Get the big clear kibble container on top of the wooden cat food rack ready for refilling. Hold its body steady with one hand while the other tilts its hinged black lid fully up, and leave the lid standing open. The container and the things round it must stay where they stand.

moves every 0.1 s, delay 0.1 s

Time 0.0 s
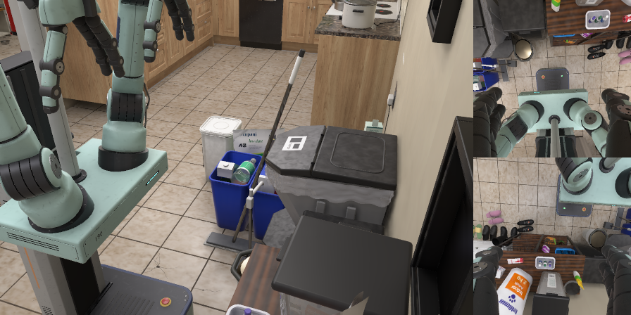C531 R433572433500600500532500595152t500408677i515590678m485590678e362547463 L463572499500600500468500405152t500592677i515409678m485409678e432550567

hold
Lt500502499i500498499m500498499
Lt500510494i500490495m500490495
Lt500520487i500480489m500480489
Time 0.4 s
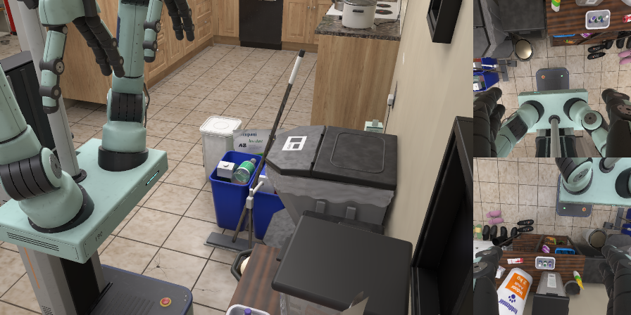C531 R433572433500600500532500595152t500408677i515590678m485590678e362547463 L463572499500600500468500405152t500593676i515408677m485408677e432550567

Lt500523483i500479486m500479486
Lt500518486i500482487m500482487
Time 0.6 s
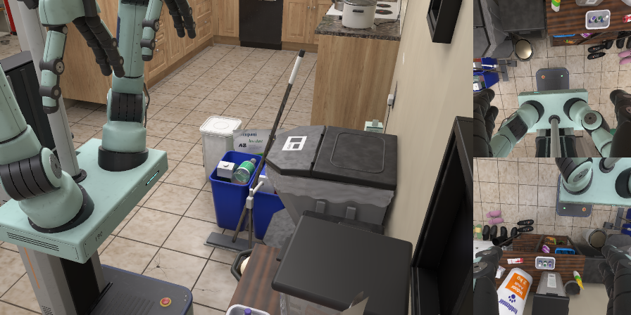C531 R433572433500600500532500595152t500408677i515590678m485590678e362547463 L463572499500600500468500405152t500610665i515392669m485392669e432550567

Lt500510491
Lt500503496
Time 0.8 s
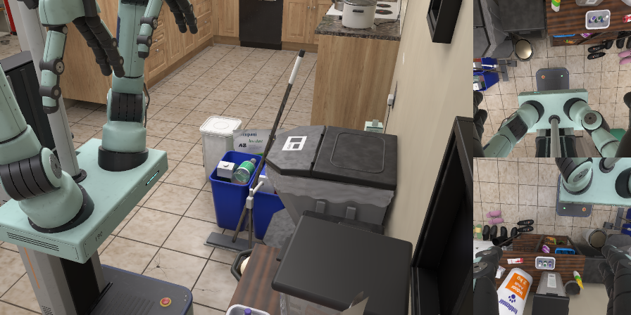C531 R433572433500600500532500595152t500408677i515590678m485590678e362547463 L463572499500600500468500405152t500618658i515385663m485385663e432550567

Lt500500499
hold
R502502499500501499500t500504500i500497500m500497500 L501503498500502499500
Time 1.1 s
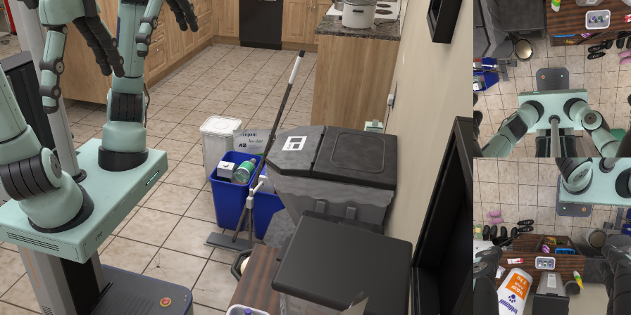C531 R433572433500600500532500595152t500408677i515590678m485590678e362547463 L463572499500600500468500405152t500619656i515382661m485382661e432550567

R506505498501502498500t500507500i500493500m500493500 L503508494499506497500
R510508497502504497500t500509500i500490500m500490500 L506514490498511495500
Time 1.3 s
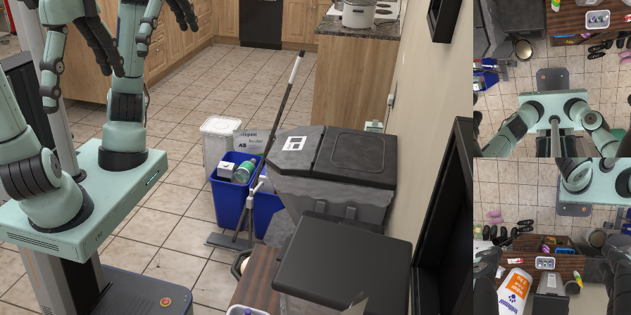C531 R433572433500600500533500594152t500409677i515589678m485589678e362547463 L463572499500600500467500406152t500619656i515382661m485382661e432550567

R514511496503505496500t500510500i500490500m500490500 L508518486496515494500
R516514496504506495500t500509500i500490500m500490500 L509520484495517493500
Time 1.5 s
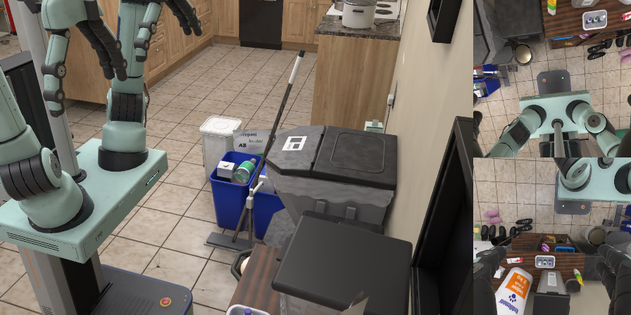C531 R435574433502600501535498594144t500416677i515582679m485582679e362548462 L464575497504600499460501408152t500619656i515382660m485382660e432550569

R517515495504507494500t500507499i500490499m500490499 L510521483495517493500
R519516495504508493500t500506499i500490499m500490499 L509522482494517493500
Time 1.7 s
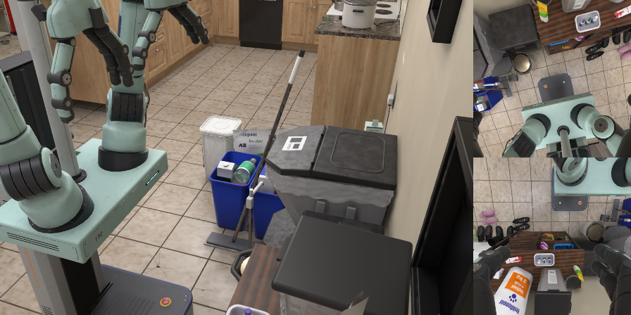C531 R439577432505600504539494592131t500422677i515576679m485576679e362548461 L466579493508600495449500414152t500619656i515382660m485382660e432550571

R520517495504508492500t500506500i500490500m500490500 L510523482493517493500
R521518495504508492500t500507500i500490500m500490500 L510523482492518493500
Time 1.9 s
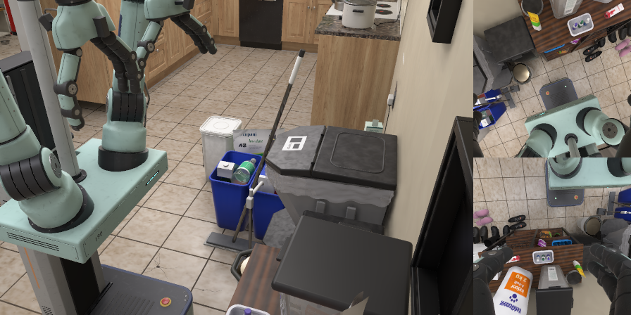C531 R442580431510599507544490589120t500426677i515569678m485569678e362548460 L468584489512599491439500421152t500619656i515382660m485382660e433550573

R521517494504508492500t500508500i500489500m500489500e501499504 L511524482492517494500
R521518493505509492500t500508500i500489500m500489500 L512525482491517494500
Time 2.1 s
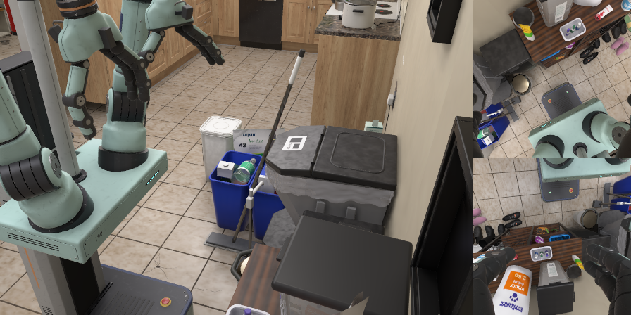C531 R447584430515598509548485586110t500430677i515563678m485563678e362548460 L470589485515598485429500430152t500619656i515382660m485382660e433550576

R521519494505509492500t500508500i500495500m500495500 L513526481491517494500
R521519495504509492500t500509500i500495500m500495500 L513527480490516494500
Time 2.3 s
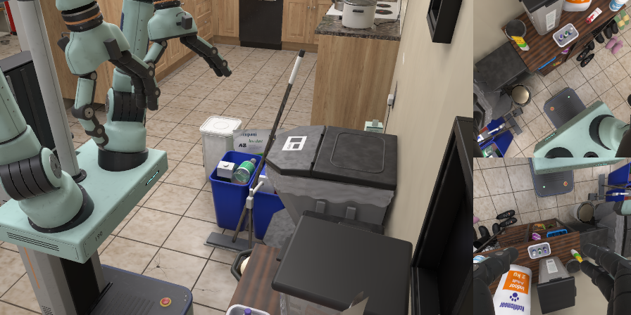C531 R453589428522597512554478581096t500436677i515555678m485555678e363548460 L474596480517595475419499441152t500619656i515382660m485382660e434550580

R521518494504509492500t500509500i500496500m500496500 L513529479489516495500
R522519493504509492500t500498500i500499500m500499500 L515531477488515495500
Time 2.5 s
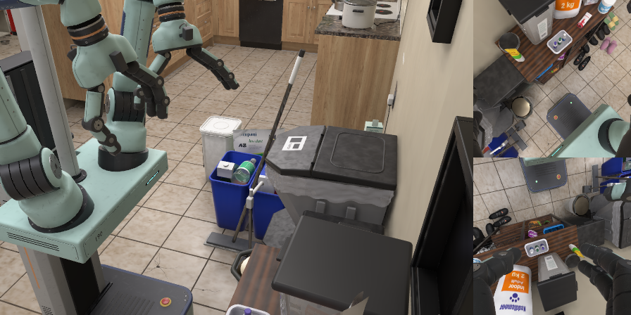C531 R456592428526596513557474578091t500440677i515554678m485554678e363548460 L476600477517594470414499449152t500619656i515382660m485382660e434550580

R522519494504508492500t500505500i500492500m500492500 L516533476488514495500
R521519494504508492500t500502500i500499500m500499500 L517534475487512495500
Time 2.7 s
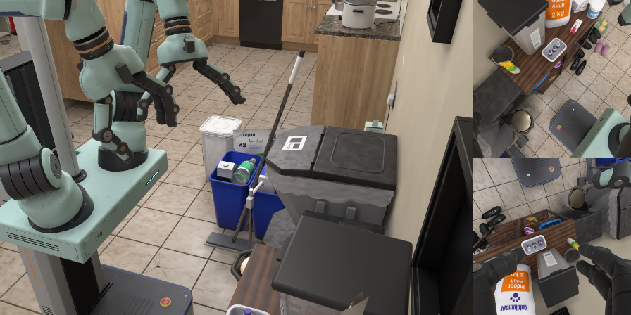C531 R461596426532594514560468573085t500444677i515552678m485552678e363548459 L479607472517590461409499459152t500619656i515382660m485382660e436550582

R521519494504509493500t500504500e503500501 L517535475486510496500
R521519494504509493500t500502500 L516535475486508496500
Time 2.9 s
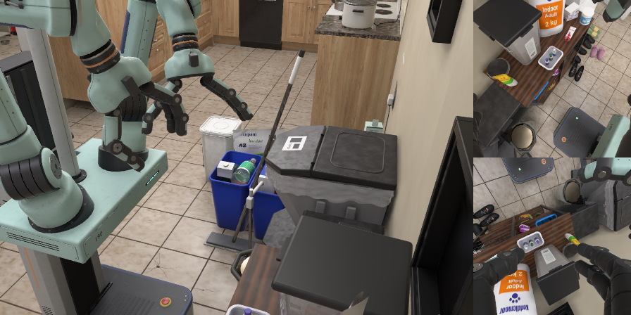C531 R466600425538591515562463569080t500446677i515548678m485548678e363548459 L482614466516586452406499467152t500619656i515382660m485382660e438551582

R522519494504509492500t500502500 L517536475486505496500
R521519494505509492500 L516535475486502496500
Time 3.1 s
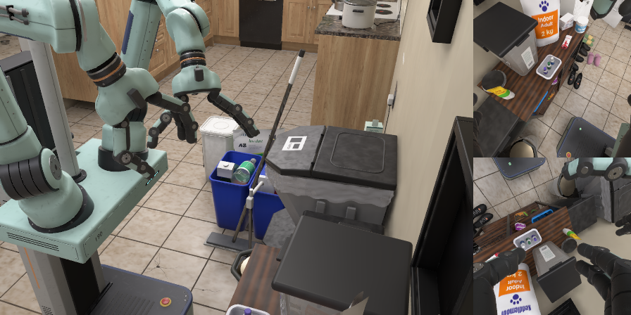C531 R470604424542589516565458563081t500446677i515550678m485550678e364548458 L485621461515581443404499473152t500619656i515382660m485382660e441552581

R521519494505509492500 L515534475487499496500
R522519494504509492500 L515533476487496497500
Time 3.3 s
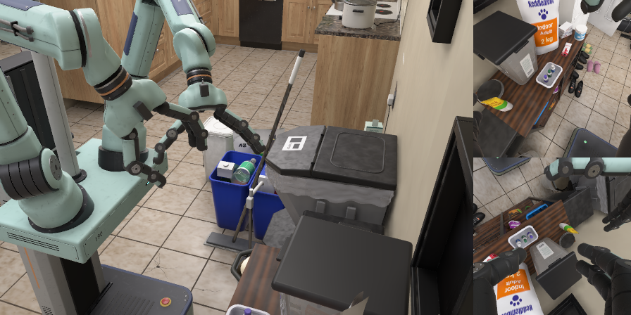C531 R475608423548586516567452557080t500447677i515550678m485550678e365548456 L489628455516575436403499475152t500619656i515382660m485382660e445554579

R521519494504509492500 L514532477488495497500
R521519494504508492500 L513531478489493496500
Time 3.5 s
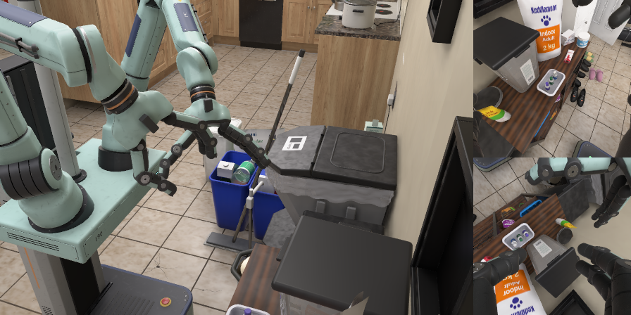C531 R480612422554583516568447551080t500448677i515550678m485550678e365548454 L492635450519569430404498473152t500619656i515382660m485382660e448555575

R521519494504508493500 L511529478489491496500
R521519494504509493500 L510528479490490496500
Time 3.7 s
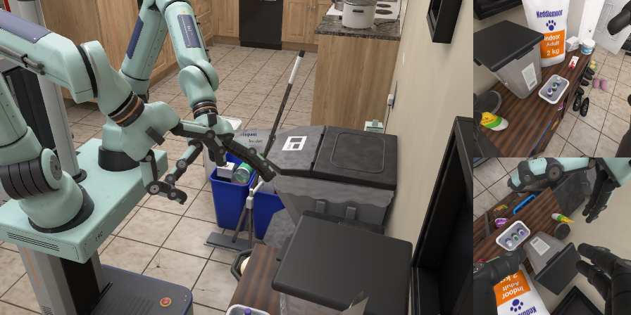C531 R484615421559580515568442545080t500448677i515550678m485550678e366549452 L495641445523563426405498469152t500619656i515382660m485382660e450556569

R521519495504509492500 L512527480490489495500
R520518496504509492500 L512527480490487495500
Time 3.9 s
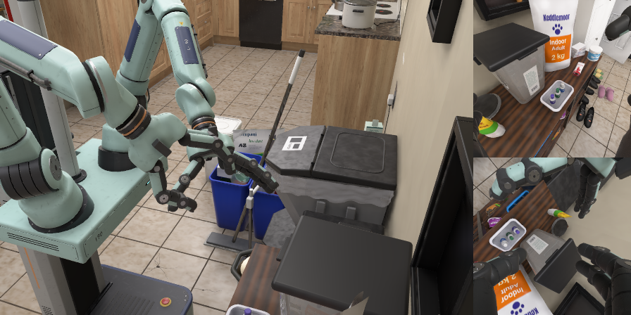C531 R489619419563576514568437539080t500448677i515550678m485550678e367550448 L497647440530557423407498463152t500619656i515382660m485382660e448557561

R520518495504508493500 L511528479491485494500
R520518494504508493500 L511528478492484493500
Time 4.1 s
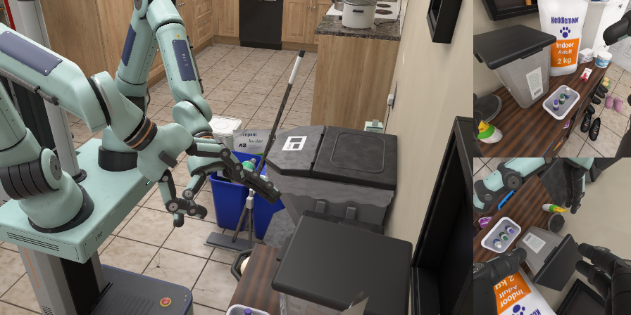C531 R494623418568573512566433532080t500448677i515550678m485550678e367551444 L500653436538551423411498455152t500619656i515382660m485382660e446558550

R520518495504508493500 L511528478492483493500
R519517496503508493500 L511527479492483493500
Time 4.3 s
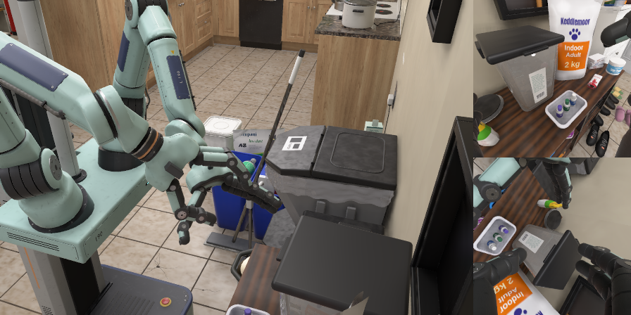C531 R499628417573568510564428525080t500448677i515550678m485550678e369553437 L503660430551543425418499443152t500619656i515382660m485382660e440564531

R519517496503508494500 L510526480493482492500
R520517495503508494500 L510525480493482492500
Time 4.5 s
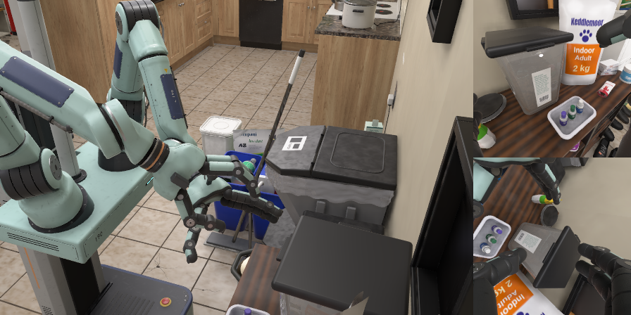C531 R502631416575565508563425521080t500448677i515550678m485550678e370554435 L505664427558538428423498436152t500619656i515382660m485382660e438567525

R520517495504508493500 L509525480494482492500
R520517496504507493500 L509524481495483492500
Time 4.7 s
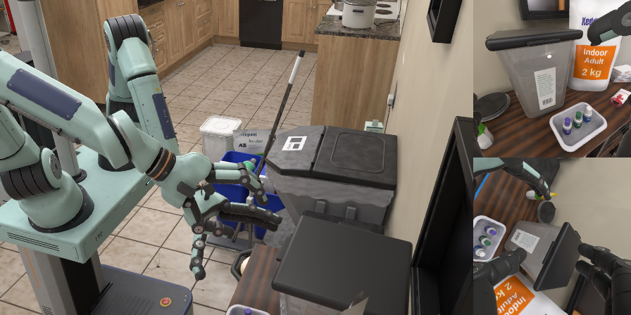C531 R506634415578562505561422515080t500448677i515550678m485550678e372556429 L508669423569532435431499427152t500619656i515382660m485382660e432575513

R520517497503507493500 L508522481495483492500
R519516496503507494500 L507520482496484493500
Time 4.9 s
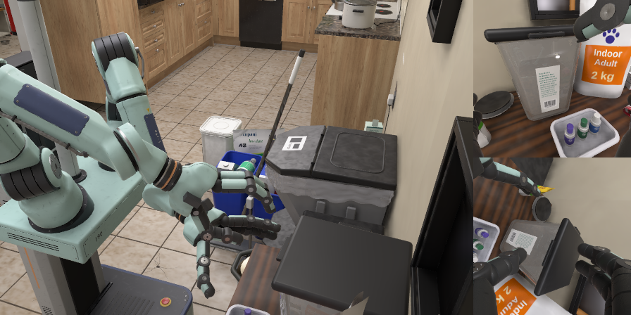C531 R510638414581558503558419509080t500448677i515550678m485550678e374559424 L510674420578526443441499420152t500619656i515382660m485382660e426584503

R517515497503507494500 L506518485497486493500
R514512498502506495500 L504514488498489495500
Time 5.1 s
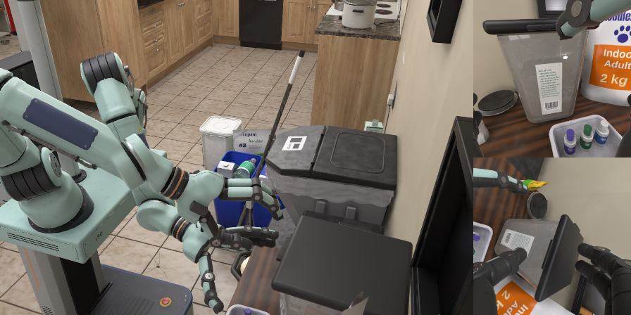C531 R515642413584554500554416503080t500448677i515550678m485550678e379564417 L512679415586519453452500412152t500619656i515382660m485382660e419598492

R511509499502504497500 L503511491498492496500
R507505499501503498500 L502506494499495497500
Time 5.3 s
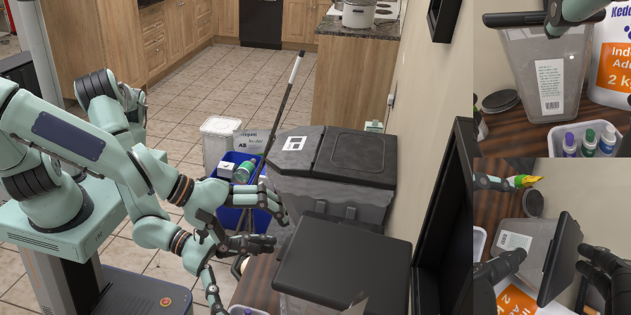C531 R517644412586552498552414500080t500448677i515550678m485550678e380565415 L513681414589517458457500409152t500619656i515382660m485382660e418601490

hold
hold
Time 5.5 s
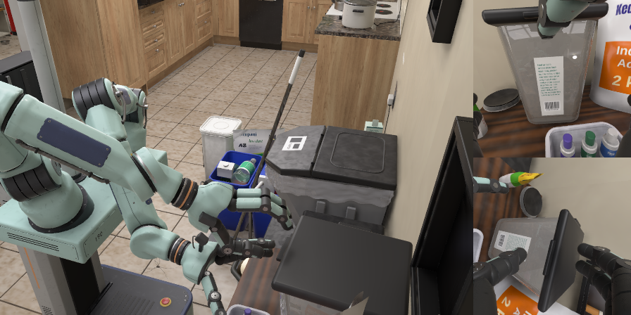C531 R519645412586550496550414498080t500448677i515550678m485550678e382566414 L514683413591514462461500408152t500619656i515382660m485382660e417606487

R499500501
L500500500
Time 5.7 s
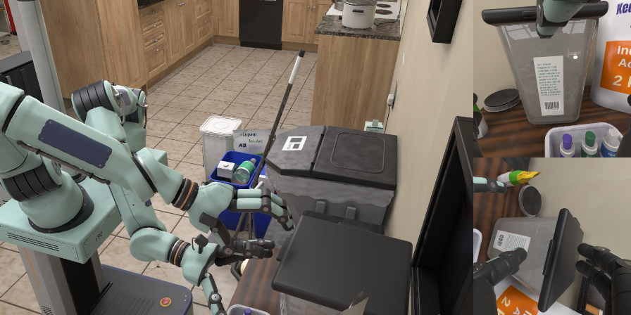C531 R519645412586550496550413498080t500448677i515550678m485550678e382566414 L514683412591514462462500408152t500619656i515382660m485382660e417606487

R501500500 L502501499t500498502i500502501m500502501
R504500500 L510503497
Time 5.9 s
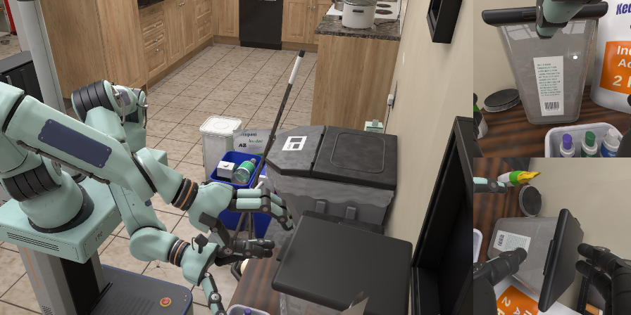C531 R519645412586550496550413498080t500448677i515550678m485550678e382566414 L514683412591514462462500408152t500619656i515382660m485382660e417606487

R507500499 L520505494t500494504i500504503m500504503
R509500498 L528506492t500499501i500501500m500501500
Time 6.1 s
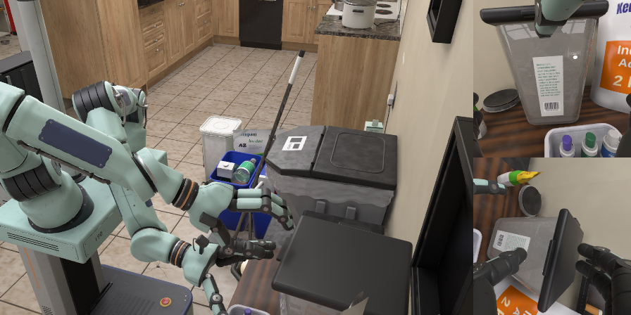C531 R520645412586550496550413498080t500448677i515550678m485550678e383566413 L515683412591514462462500408152t500618658i515384661m485384661e418607487

R509499498500499500500 L530506490t500499501i500501501m500501501
R508499499 L528503490t500491506i500508505m500508505
